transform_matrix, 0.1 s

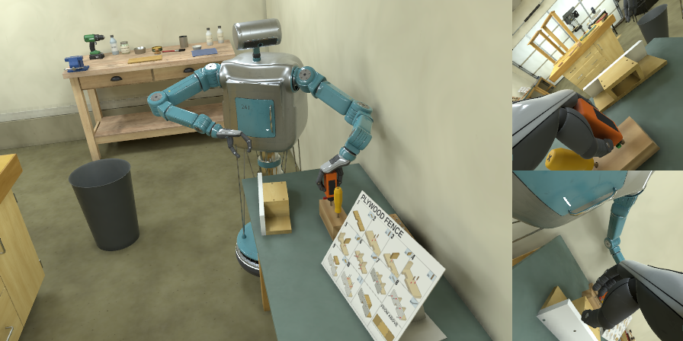R 356 32 183, 25 52 -82, -36 83 43, 40, tips 15 20 125, 21 74 125, 4 75 125. L 496 462 157, 0 0 -100, -52 86 0, 38, tips 15 -20 124, 21 -73 125, 4 -74 125. Base. Camera 1959 852 1055, -79 -38 -47, -39 92 -8
right matrix: -0.901 -0.356 0.247 0.356 -0.185 0.831 0.524 0.032 -0.392 0.427 -0.815 0.183; gripper: 0.040; thumb: 0.015 0.020 0.125; index: 0.021 0.074 0.125; middle: 0.004 0.075 0.125
left matrix: -0.857 -0.515 -0.004 0.496 -0.515 0.857 -0.003 0.462 0.005 0.000 -1.000 0.157; gripper: 0.038; thumb: 0.015 -0.020 0.124; index: 0.021 -0.073 0.125; middle: 0.004 -0.074 0.125
base: 0.000 0.000 0.000

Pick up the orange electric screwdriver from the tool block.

right matrix: -0.901 -0.356 0.247 0.356 -0.185 0.831 0.524 0.031 -0.391 0.427 -0.815 0.183; thumb: 0.015 0.020 0.124; index: 0.021 0.075 0.125; middle: 0.004 0.074 0.125
left matrix: -0.857 -0.515 -0.005 0.497 -0.515 0.857 -0.002 0.461 0.005 0.000 -1.000 0.158; gripper: 0.021; thumb: 0.017 -0.044 0.118; index: 0.021 -0.056 0.121; middle: 0.004 -0.064 0.123
